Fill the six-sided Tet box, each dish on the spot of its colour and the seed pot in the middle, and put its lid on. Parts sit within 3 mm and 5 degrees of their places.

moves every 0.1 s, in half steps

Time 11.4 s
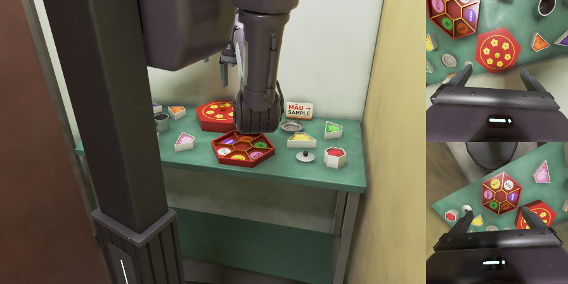C530 R516601502500600500420500560110e517579418 L500600566500600500420500560110e435500547

R500498497 L500498497
B500500496
B499500485
B497500471
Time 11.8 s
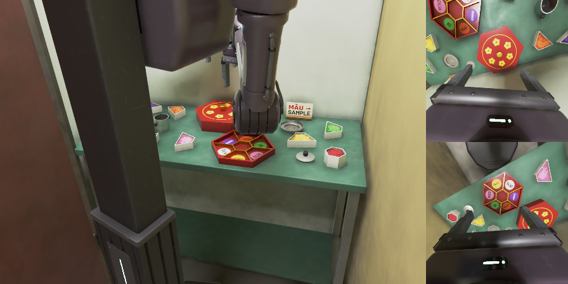C530 R518600501500600500422500563110e517579417 L504600564500600500422500563110e437500547

B496500457
B495501445
B494501436
B494501431
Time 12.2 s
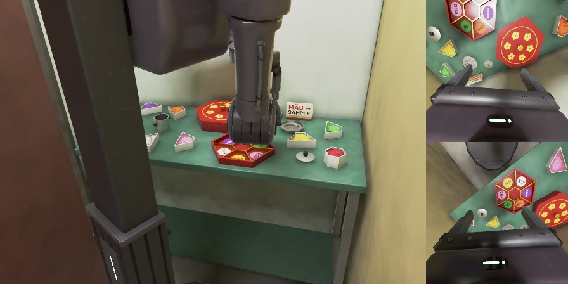C530 R529600488500600500434500575110e514579407 L527600553500600500434500575110e456500548

B494501428
B494501428
B494501432
B495500439
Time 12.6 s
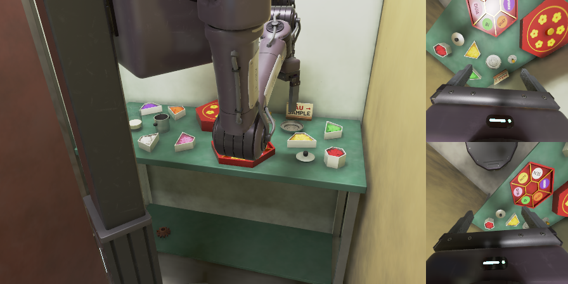C530 R539600471500600500452500588110e507579395 L551600535500600500452500588110e481500545

B495500448
B496500460
B498501474
B499500488
